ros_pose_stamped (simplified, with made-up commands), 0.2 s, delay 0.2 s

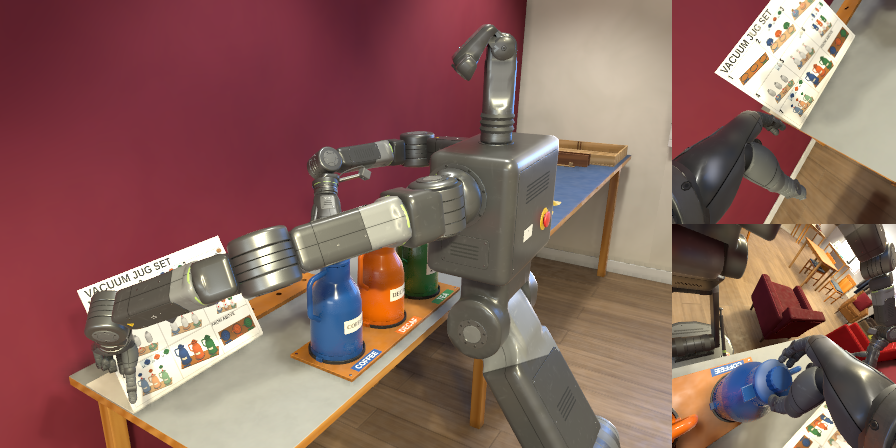R 366 48 287, 0 0 -100, -64 77 0, 53, tips 14 13 124, 24 80 126, 6 81 125, -10 40 66, -21 40 59. L 486 572 164, 0 0 -100, -86 51 0, 92, tips 15 6 125, 23 -101 125, 6 -100 125, -10 -41 66, -21 -39 59. Base. Camera -410 1107 811, 56 -76 -33, -81 -58 -2
right_pose: {position: {x: 0.3659, y: 0.0479, z: 0.2872}, orientation: {x: -0.338, y: 0.941, z: 0.001, w: 0.000}}
right_gripper: {position: 0.0525}
right_thumb: {thumb_x: 0.0145, thumb_y: 0.0130, thumb_z: 0.1244}
right_index: {index_x: 0.0242, index_y: 0.0803, index_z: 0.1258}
right_middle: {middle_x: 0.0060, middle_y: 0.0808, middle_z: 0.1253}
right_ring: {ring_x: -0.0098, ring_y: 0.0399, ring_z: 0.0658}
right_little: {little_x: -0.0210, little_y: 0.0396, little_z: 0.0594}
left_pose: {position: {x: 0.4856, y: 0.5717, z: 0.1640}, orientation: {x: 0.497, y: -0.868, z: 0.001, w: 0.002}}
left_gripper: {position: 0.0919}
left_thumb: {thumb_x: 0.0152, thumb_y: 0.0065, thumb_z: 0.1245}
left_index: {index_x: 0.0233, index_y: -0.1006, index_z: 0.1253}
left_middle: {middle_x: 0.0059, middle_y: -0.1003, middle_z: 0.1255}
left_ring: {ring_x: -0.0096, ring_y: -0.0406, ring_z: 0.0656}
left_little: {little_x: -0.0213, little_y: -0.0393, little_z: 0.0593}
base: {forward: 0.0000, left: 0.0000, turn_left: 0.000}

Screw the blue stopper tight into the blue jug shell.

right_pose: {position: {x: 0.3659, y: 0.0479, z: 0.2873}, orientation: {x: -0.338, y: 0.941, z: 0.001, w: 0.000}}
right_gripper: {position: 0.0372}
right_thumb: {thumb_x: 0.0151, thumb_y: 0.0203, thumb_z: 0.1244}
right_index: {index_x: 0.0242, index_y: 0.0690, index_z: 0.1259}
right_middle: {middle_x: 0.0060, middle_y: 0.0721, middle_z: 0.1253}
right_ring: {ring_x: -0.0099, ring_y: 0.0398, ring_z: 0.0657}
right_little: {little_x: -0.0207, little_y: 0.0396, little_z: 0.0594}
left_pose: {position: {x: 0.4855, y: 0.5716, z: 0.1640}, orientation: {x: 0.497, y: -0.868, z: 0.001, w: 0.002}}
left_gripper: {position: 0.0920}
left_thumb: {thumb_x: 0.0151, thumb_y: 0.0066, thumb_z: 0.1245}
left_index: {index_x: 0.0234, index_y: -0.0998, index_z: 0.1259}
left_middle: {middle_x: 0.0059, middle_y: -0.1007, middle_z: 0.1254}
left_ring: {ring_x: -0.0096, ring_y: -0.0406, ring_z: 0.0649}
left_little: {little_x: -0.0213, little_y: -0.0396, little_z: 0.0594}
base: {forward: 0.0000, left: -0.0001, turn_left: 0.000}
